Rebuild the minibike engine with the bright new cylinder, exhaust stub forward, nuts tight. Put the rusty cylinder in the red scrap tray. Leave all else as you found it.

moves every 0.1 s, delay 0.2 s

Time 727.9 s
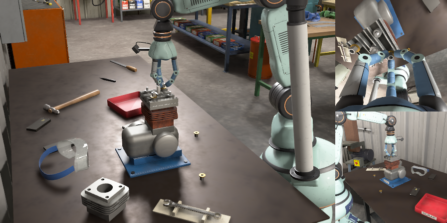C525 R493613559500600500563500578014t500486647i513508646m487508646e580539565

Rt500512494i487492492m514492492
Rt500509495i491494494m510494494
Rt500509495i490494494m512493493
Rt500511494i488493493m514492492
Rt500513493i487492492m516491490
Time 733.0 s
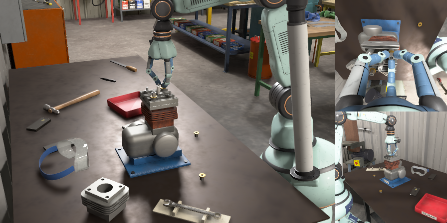C525 R493613560500600501599500488015t500485646i513508645m486509646e579539565

Rt500499501
hold
hold
Ri501500501
hold
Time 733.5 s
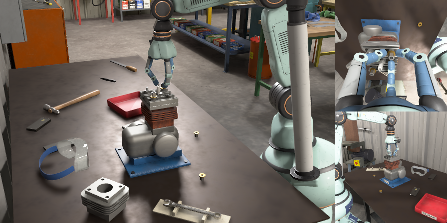C525 R493613560500600501599500488025t500480647i518510647m482510646e579539565

hold
R500501499
hold
R500500500
hold
R500499500500504500500
R500498500500524500500
R500496500500546500500
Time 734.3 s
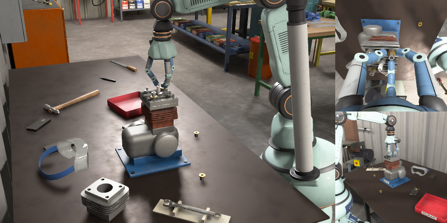C525 R493613560500600501599500487025t500480647i518510647m482510646e579539565

R500496500500557500500
R500497500500558500500
R500498500500559501500m499500501
R499500500500558500500
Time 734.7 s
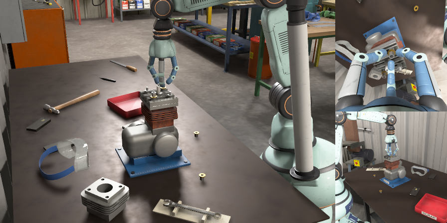C525 R493611559500600501576501435025t500480647i518510647m483511646e580539565

R500500500500558500500
R500500500500560500500
R500500500500559500500
R500500500500559500500
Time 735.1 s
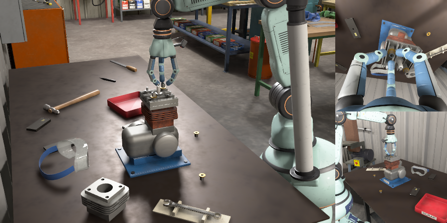C525 R493611560499600501487501401026t500480647i518510647m482511647e580539565

R500500500500559500500
R500500500500558500500
R500500500500559500500
R500500500500558500500
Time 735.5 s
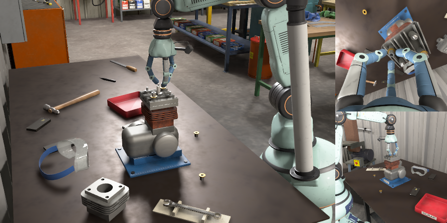C525 R493611560499600501421500438026t500480647i518510647m482511647e580539565

R500500500500559501500i500501500
R500500500500560501500
R500500500499559500500
R500500500499558500500
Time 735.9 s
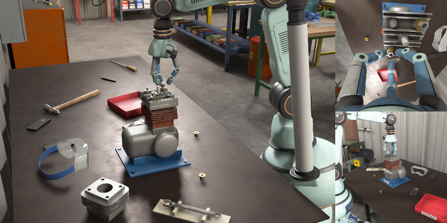C525 R493611560499600501406499533025t500480647i518510647m482511647e580539565

R500500500500559500500
R500500500500558500500
R500501500500558500500
R500502500500559500500
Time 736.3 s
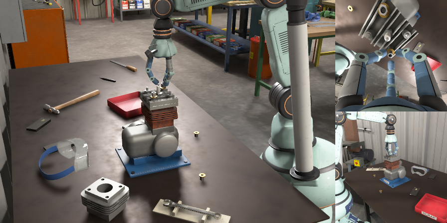C525 R493611560500600501456499590025t500480647i518510647m482511647e580539565

R500504500500559500500
R500505500500555500500t500506500i495497500m505497500
R500503500500535500500
Rt500506500m505497500
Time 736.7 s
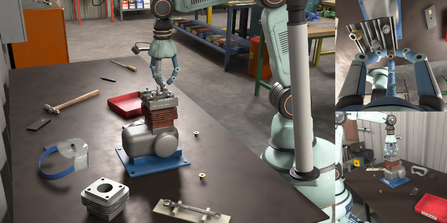C525 R493612560500600501541500591025t500480647i518510647m482511647e580539565

R500500500500502500500m503498499
Rt500506497i492495496m508495496
Rt500513493i483490490m516490490
Rt500514493i483490490m517490490
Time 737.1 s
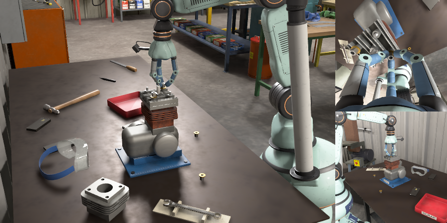C525 R493613559500600500567500574014t500486647i513507647m487508647e580539565

Rt500511495i488493493m514492492
Rt500513494i486492491m516490490
hold
Rt500512494i487493492m515491491
R500500500500496500500t500510495i488494493m514491492
R500500500500476500500i489494494m513492493
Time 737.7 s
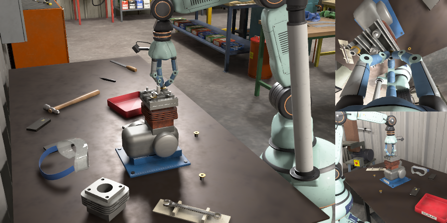C525 R493613559500600500567500575008t500489646i509505645m489507646e580539565

R500500500500453500500t500509495i490494494m512492493
R500500500500443500500m513492493
R500500500500442500500t500511494i488493492m515492491
R500500501500442500500t500512493i487492491m516492490
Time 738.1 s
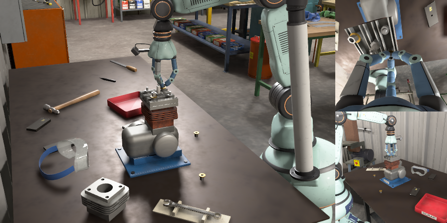C525 R493613559500600500525500597008t500488646i509506645m488506646e579539565

R500500501500440500500t500513493i486491491m517491490
R500500501500441500500t500514492i485491490m518491489
R500499501500441500500t500516491i483490488m520490487
R500499501500441500500
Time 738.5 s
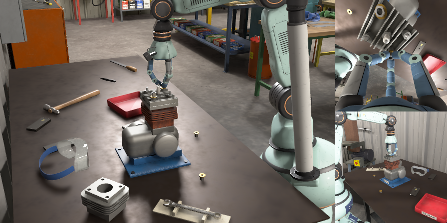C525 R493613559500600501433499574008t500488646i509505645m489506646e579539565

R500500502500441500500
R500500502500441500500
R499499502500440500500
R499499502500441501500
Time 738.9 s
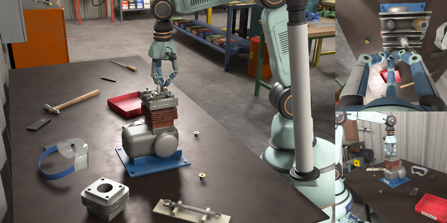C525 R494613559500600501400500494007t500488646i510505645m490506645e580539565

R499500502500441501500i481490487m519489487
R499500501500441500500
R498499501501441500500t500516491m518488487
R498499501500442500500t500517491m519488487
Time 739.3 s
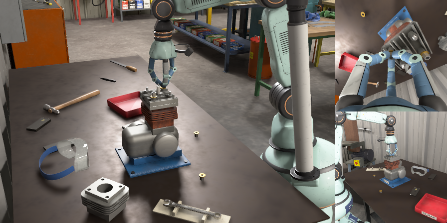C525 R494613559500600500442500419007t500488646i510505645m490506645e580539565

R498500501500442500500
R498500501500441500500
R498500501500441501500
R498500500500442501500t500515491m518488487
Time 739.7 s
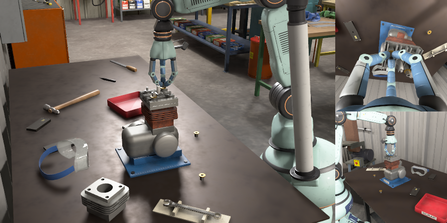C525 R494613559500600501526501403007t500489646i510505645m490507646e580539565

R499500500500441500500t500514492i482489488m517488488
R499500500500441500500
R499500500500444500500t500510495i487492492m513491492
R499500500500466500500t500503499i495497498m505497498
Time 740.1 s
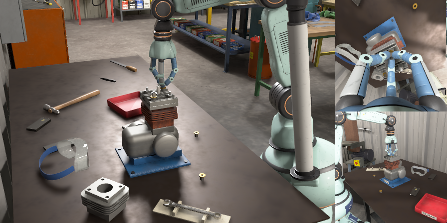C525 R494613560500600501591501459007t500489646i510506645m489507646e580539565

R499500500500488500500t500499500i501500500m500501500
Rt500497500i503501500m498502500
Rt500495499i504502499m496502499
R500500500500500500500t500492500i507503500m494503500
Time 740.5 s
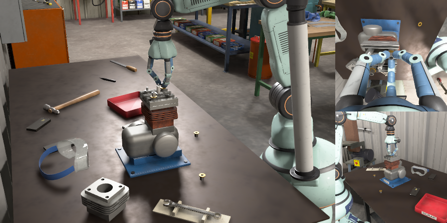C525 R493613560500600501599500488010t500488646i511507646m488508647e580539565

R500500500i507503501
Rt500496501i504502502m497501501
hold
hold
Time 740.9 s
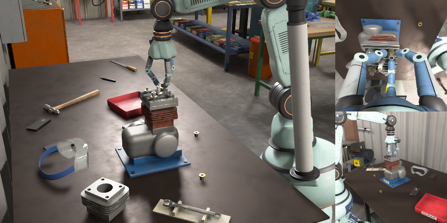C525 R493613560500600501599500488024t500480646i517509646m483511646e580539565

R500498500500525500500
R500495500500549500500
R500495500500557500500
R500497500500559500500
R500499500500559500500
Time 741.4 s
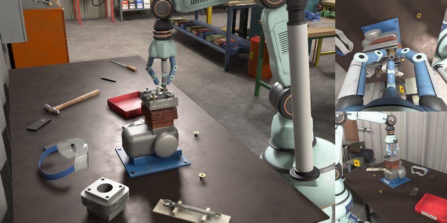C525 R493611560500600501583501444025t500480647i518510647m482510647e580539565

R500500500500558500500
R500500500500558500500
R500500500500559500500
R500500500500560500500
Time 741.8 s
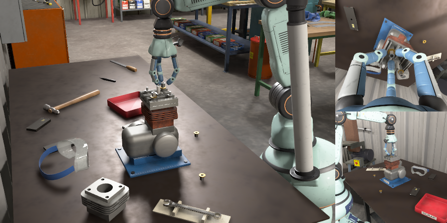C525 R493611560499600500520501402025t500480647i518510647m483510647e580539565

R500500500500559500500
R500500500500558500500
R500500500500558500500
R500500500500560500500
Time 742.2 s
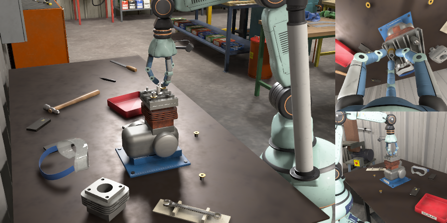C525 R493611560499600501436500423025t500480647i518510647m483510647e580539565

R500500500500558500500
R500500500500558500500
R500500500500559500500
R500500500500558501500
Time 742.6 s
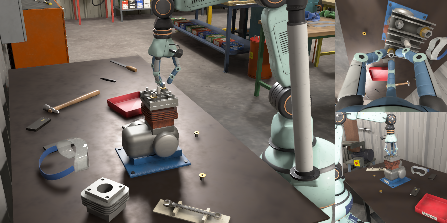C525 R493611560500600501401499511025t500480647i518510647m483510647e580539565

R500500500500558501500
R500500500500559500500
R500500500499559500500
R499501500500560500500
